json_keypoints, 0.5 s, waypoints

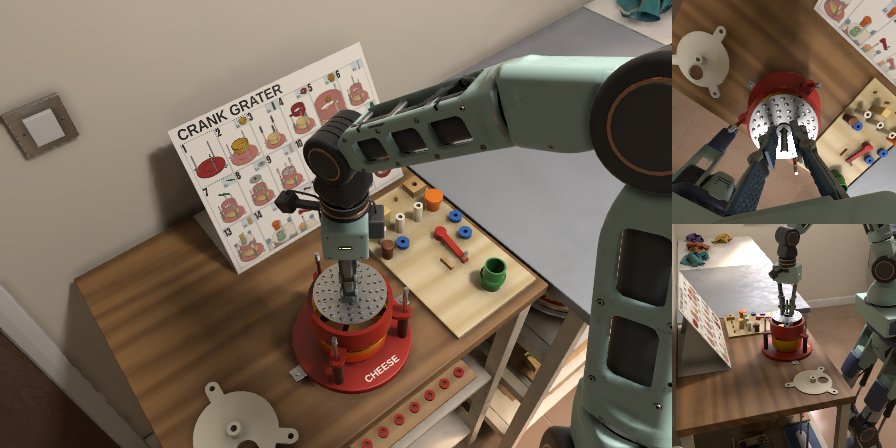R 442 -3 171, 0 0 -100, 79 -61 0, 23. Base. Camera 48 268 889, 54 -35 -77, -59 -81 -5
{"arm": {"points": [442.0, -2.4, 291.4, 424.7, 10.2, 171.4, 458.8, -16.0, 171.5]}, "base": [0.0, 0.0, 0.000]}

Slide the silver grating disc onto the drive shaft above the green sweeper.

{"arm": {"points": [441.4, -2.3, 264.8, 427.0, 8.6, 144.7, 456.5, -14.2, 144.9]}, "base": [0.0, -0.1, 0.000]}
